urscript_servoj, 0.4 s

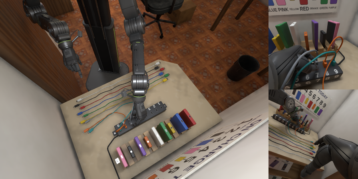R joints 7 10 -51 113 -9 -61 35, 408 81 142, 18 24 -96, 88 39 26, 60, tips 13 -11 103, 13 88 104, 5 36 63, -9 33 56, -18 33 50. L joints 16 21 3 67 23 -35 47, 611 375 62, 44 -41 -79, -68 -73 0, 2, tips 13 -31 105, 15 -53 107, 6 -38 53, -8 -36 47, -18 -35 43. Torso joints 936. Base. Camera 763 405 759, -42 -6 -90, -16 99 1
servoj([0.1224, 0.1688, -0.8922, 1.9708, -0.1503, -1.0564, 0.6129]) # right
rq_move(65) # right
set_thumb([0.013, -0.011, 0.103]) # right
set_index([0.013, 0.088, 0.104]) # right
set_middle([0.005, 0.036, 0.063]) # right
set_ring([-0.009, 0.033, 0.056]) # right
set_little([-0.018, 0.033, 0.050]) # right
servoj([0.2764, 0.3599, 0.0568, 1.1699, 0.3941, -0.6036, 0.8204]) # left
rq_move(248) # left
set_thumb([0.013, -0.031, 0.105]) # left
set_index([0.015, -0.053, 0.107]) # left
set_middle([0.006, -0.038, 0.053]) # left
set_ring([-0.008, -0.036, 0.047]) # left
set_little([-0.018, -0.035, 0.043]) # left
set_torso([0.936])
set_base([0.000, 0.000, 0.0000])

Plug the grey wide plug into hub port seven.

servoj([0.1221, 0.1691, -0.8922, 1.9700, -0.1504, -1.0553, 0.6132]) # right
rq_move(64) # right
set_thumb([0.013, -0.010, 0.103]) # right
set_index([0.013, 0.089, 0.104]) # right
set_middle([0.006, 0.037, 0.063]) # right
set_ring([-0.009, 0.034, 0.056]) # right
servoj([0.2724, 0.3625, 0.0613, 1.1948, 0.3898, -0.6238, 0.8269]) # left
rq_move(255) # left
set_thumb([0.014, -0.043, 0.101]) # left
set_index([0.015, -0.037, 0.102]) # left
set_little([-0.018, -0.035, 0.042]) # left
set_base([0.000, 0.000, -0.0003])
